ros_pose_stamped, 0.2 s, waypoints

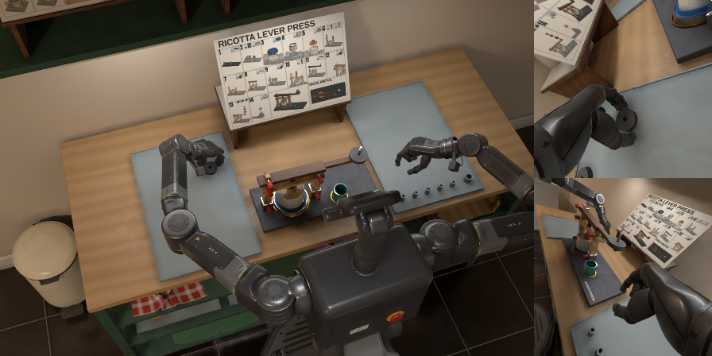R 352 -327 152, 1 37 -93, 76 60 25, 15, tips 15 26 124, 15 69 125, 7 43 74, -10 41 66, -22 39 60. L 637 222 23, 0 0 -100, -33 94 0, 53, tips 15 -13 124, 24 -80 125, 7 -81 125, -10 -40 66, -21 -39 59. Base. Camera -410 425 1708, 48 -19 -86, -35 -94 1
right_pose: {position: {x: 0.3523, y: -0.3271, z: 0.1523}, orientation: {x: -0.414, y: -0.890, z: -0.175, w: 0.074}}
right_gripper: {position: 0.0151}
right_thumb: {thumb_x: 0.0154, thumb_y: 0.0259, thumb_z: 0.1239}
right_index: {index_x: 0.0153, index_y: 0.0688, index_z: 0.1251}
right_middle: {middle_x: 0.0066, middle_y: 0.0433, middle_z: 0.0738}
right_ring: {ring_x: -0.0099, ring_y: 0.0406, ring_z: 0.0665}
right_little: {little_x: -0.0215, little_y: 0.0388, little_z: 0.0599}
left_pose: {position: {x: 0.6372, y: 0.2224, z: 0.0225}, orientation: {x: -0.170, y: 0.985, z: -0.001, w: 0.001}}
left_gripper: {position: 0.0525}
left_thumb: {thumb_x: 0.0151, thumb_y: -0.0129, thumb_z: 0.1244}
left_index: {index_x: 0.0240, index_y: -0.0797, index_z: 0.1252}
left_middle: {middle_x: 0.0067, middle_y: -0.0812, middle_z: 0.1253}
left_ring: {ring_x: -0.0098, ring_y: -0.0404, ring_z: 0.0662}
left_little: {little_x: -0.0209, little_y: -0.0391, little_z: 0.0592}
base: {forward: 0.0000, left: 0.0000, turn_left: 0.000}

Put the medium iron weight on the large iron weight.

right_pose: {position: {x: 0.3524, y: -0.3268, z: 0.1525}, orientation: {x: -0.414, y: -0.890, z: -0.175, w: 0.074}}
right_gripper: {position: 0.0152}
right_thumb: {thumb_x: 0.0155, thumb_y: 0.0259, thumb_z: 0.1239}
right_index: {index_x: 0.0153, index_y: 0.0684, index_z: 0.1251}
right_middle: {middle_x: 0.0065, middle_y: 0.0434, middle_z: 0.0740}
right_ring: {ring_x: -0.0100, ring_y: 0.0407, ring_z: 0.0659}
right_little: {little_x: -0.0211, little_y: 0.0393, little_z: 0.0595}
left_pose: {position: {x: 0.6373, y: 0.2229, z: 0.0219}, orientation: {x: -0.170, y: 0.985, z: 0.000, w: 0.001}}
left_gripper: {position: 0.0446}
left_thumb: {thumb_x: 0.0151, thumb_y: -0.0168, thumb_z: 0.1244}
left_index: {index_x: 0.0240, index_y: -0.0749, index_z: 0.1252}
left_middle: {middle_x: 0.0067, middle_y: -0.0763, middle_z: 0.1253}
left_ring: {ring_x: -0.0099, ring_y: -0.0406, ring_z: 0.0661}
left_little: {little_x: -0.0214, little_y: -0.0390, little_z: 0.0589}
base: {forward: 0.0001, left: 0.0000, turn_left: 0.000}
